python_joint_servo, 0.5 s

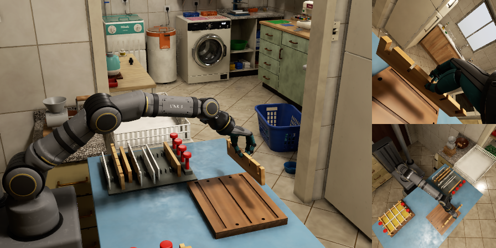R joints 6 48 17 58 -32 33 20, 713 30 159, 14 -7 -99, 99 -1 14, 8, tips 13 28 105, 20 50 105, 6 49 105. Torso joints 578. Base. Camera 190 -1015 752, 28 88 -39, 95 -31 -2
arm.servo_j([0.102, 0.831, 0.305, 1.008, -0.551, 0.582, 0.353])
arm.gripper.move(0.008)
arm.move_thumb(0.013, 0.028, 0.105)
arm.move_index(0.020, 0.050, 0.105)
arm.move_middle(0.006, 0.049, 0.105)
torso.move(0.578)
base.move(0.000, 0.000, 0.000)

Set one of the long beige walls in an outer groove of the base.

arm.servo_j([0.144, 1.062, 0.303, 0.817, -0.541, 0.511, 0.248])
arm.gripper.move(0.000)
arm.move_thumb(0.013, 0.033, 0.103)
arm.move_index(0.020, 0.048, 0.105)
arm.move_middle(0.005, 0.047, 0.104)
